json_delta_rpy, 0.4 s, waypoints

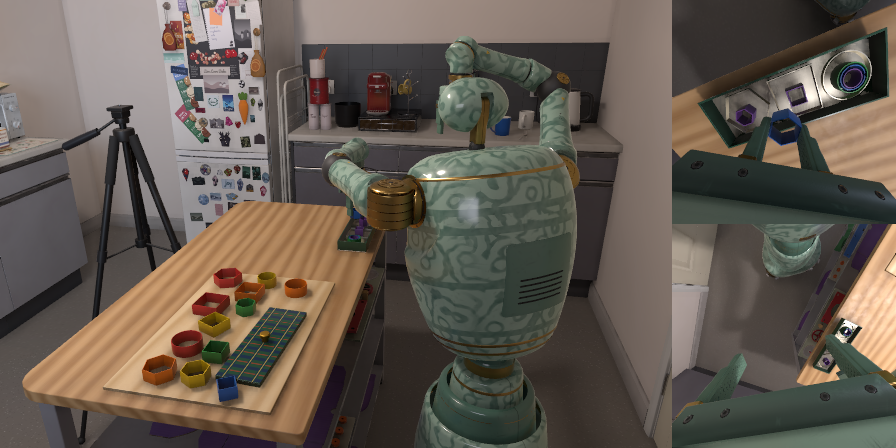R 388 -140 394, 0 0 -100, 0 100 0, 110. L 653 67 82, 0 0 -100, -34 94 0, 36. Base. Camera -888 804 695, 86 -37 -36, -40 -92 -2

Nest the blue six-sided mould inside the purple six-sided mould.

{"right": {"position": {"x": -0.6, "y": -0.4, "z": 0.2}, "rotation": {"roll": -0.1, "pitch": -0.2, "yaw": 0.0}}, "left": {"position": {"x": 0.0, "y": -0.3, "z": 0.0}, "rotation": {"roll": 0.1, "pitch": -0.2, "yaw": -0.7}, "grip": 0.28}, "base": {"forward": 31.9, "left": -66.7, "turn_left": 2.5}}
